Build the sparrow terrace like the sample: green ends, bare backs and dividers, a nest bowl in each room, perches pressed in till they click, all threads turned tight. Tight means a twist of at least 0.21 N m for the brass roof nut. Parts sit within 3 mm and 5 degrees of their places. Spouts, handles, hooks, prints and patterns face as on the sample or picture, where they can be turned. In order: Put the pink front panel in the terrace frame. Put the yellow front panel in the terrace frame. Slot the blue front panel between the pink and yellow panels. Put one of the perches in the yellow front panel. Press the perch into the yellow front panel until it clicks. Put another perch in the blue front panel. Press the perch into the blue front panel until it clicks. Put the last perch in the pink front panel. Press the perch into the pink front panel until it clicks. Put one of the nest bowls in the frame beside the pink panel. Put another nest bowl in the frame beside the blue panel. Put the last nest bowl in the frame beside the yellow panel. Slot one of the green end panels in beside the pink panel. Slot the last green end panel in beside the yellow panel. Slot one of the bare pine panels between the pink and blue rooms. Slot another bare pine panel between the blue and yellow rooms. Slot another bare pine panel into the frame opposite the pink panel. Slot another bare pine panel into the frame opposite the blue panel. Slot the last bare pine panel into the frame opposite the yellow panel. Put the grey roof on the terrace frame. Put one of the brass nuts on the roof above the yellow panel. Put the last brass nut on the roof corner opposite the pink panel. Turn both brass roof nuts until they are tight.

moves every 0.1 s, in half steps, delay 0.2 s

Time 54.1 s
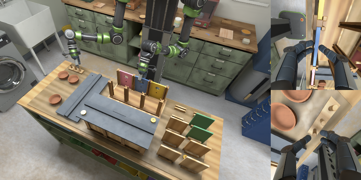C551 R391706480500600500473500596024t500478645i512520647m488520647e469664521 L519685425500600500459500409012t500515645i512486646m488486646e592665485

Lt500495500i500505500m500505500
Lt500500501i500505500m500505500
Lt500489495i500508496m500508496
Lt500478487i500516491m500516491
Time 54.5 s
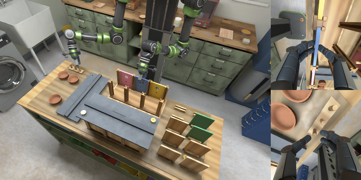C551 R391706480500600500473500596024t500478645i512520647m488520647e469664521 L519685425500600500459500409005t500512646i512490647m488490647e592665485

Lt500469480i500523487m500523487
L502502502t500471481
L502506502
L502510502
L502512502t500472483i500523488
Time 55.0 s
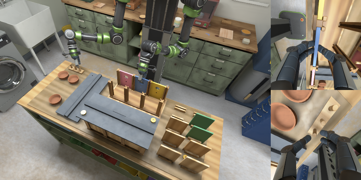C551 R391706480500600500473500596024t500478645i512520647m488520647e469664521 L519685425500600500459500409001t500510644i512491646m488491646e592665485

hold
hold
hold
R505508493
